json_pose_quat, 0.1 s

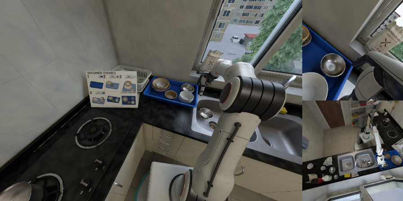R 760 -164 941, 0 1 -100, 99 -13 0, 136, tips 21 -12 176, 34 145 178, 9 145 178, -14 57 94, -30 55 84. Base. Camera 23 166 1480, 70 9 -71, 13 -99 0
{"arm": {"position": [0.760, -0.164, 0.941], "rotation": [0.004, -0.752, -0.659, -0.005], "gripper": 0.136, "thumb": [0.021, -0.012, 0.176], "index": [0.034, 0.145, 0.178], "middle": [0.009, 0.145, 0.178], "ring": [-0.014, 0.057, 0.094], "little": [-0.030, 0.055, 0.084]}, "base": [0.000, 0.000, 0.000]}

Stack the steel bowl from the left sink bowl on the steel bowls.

{"arm": {"position": [0.748, -0.180, 0.941], "rotation": [0.002, -0.801, -0.598, 0.001], "little": [-0.030, 0.056, 0.084]}}
